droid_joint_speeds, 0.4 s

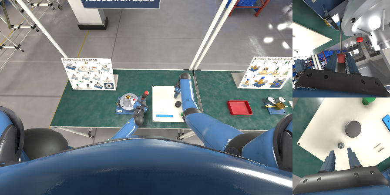R joints 5 25 56 0 -81 -59, 572 -262 79, 0 0 -100, -80 59 0, 40. L joints -38 -14 95 -53 -36 29, 480 40 150, 88 -8 -47, 35 79 51, 28. Torso joints 845. Base. Camera 93 0 942, 45 1 -89, 2 -100 0

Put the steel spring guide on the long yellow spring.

[0.00, 0.11, -0.43, 0.00, 0.32, 0.00, 0.64, 0.00, 0.00, 0.00, 0.00, 0.00, 0.00, 1.00, 0.000, 0.000, 0.000, 0.000]
